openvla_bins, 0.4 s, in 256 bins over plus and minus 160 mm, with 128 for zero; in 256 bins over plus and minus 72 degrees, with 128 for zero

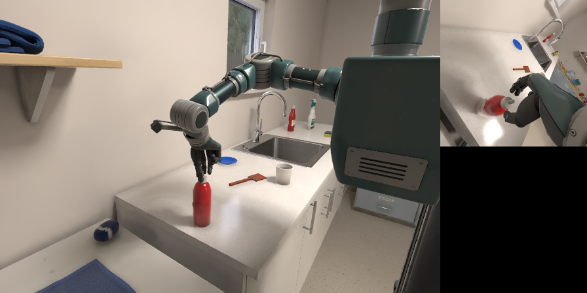R -49 83 726, 8 96 27, 22 -28 93, 44, tips 15 17 124, 23 76 126, 6 76 125, -10 41 66, -21 39 59. Camera 1375, 3 -96 -29

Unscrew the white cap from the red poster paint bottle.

128 130 129 128 128 128 118 128 128 128 128 128 128 128 128 128 128 128 128 128 128 128
